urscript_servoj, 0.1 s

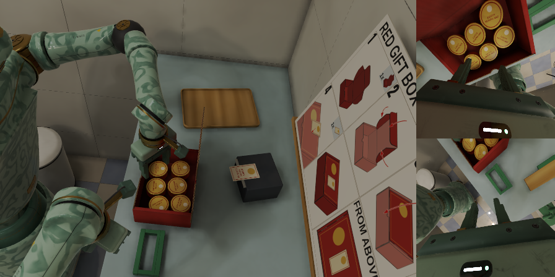R joints 101 52 -47 108 -128 140 -58, 496 -231 217, 5 33 -94, 91 -40 -9, 36. L joints 124 12 -97 86 -108 106 -2, 545 11 116, 2 0 -100, -65 -76 -1, 61. Torso joints 166. Base. Camera 660 -527 919, 2 63 -77, 99 9 9
servoj([1.7558, 0.9045, -0.8196, 1.8845, -2.2302, 2.4478, -1.0204]) # right
rq_move(172) # right
servoj([2.1658, 0.2081, -1.6980, 1.4930, -1.8785, 1.8418, -0.0325]) # left
rq_move(113) # left
set_torso([0.166])
set_base([0.000, 0.000, 0.0000])

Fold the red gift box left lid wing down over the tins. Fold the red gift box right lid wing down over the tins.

servoj([2.0080, 0.8119, -1.1273, 1.6706, -2.2272, 2.5783, -1.2411]) # right
servoj([2.2582, 0.3088, -1.7092, 1.5388, -1.8421, 1.8834, -0.2757]) # left
set_torso([0.167])
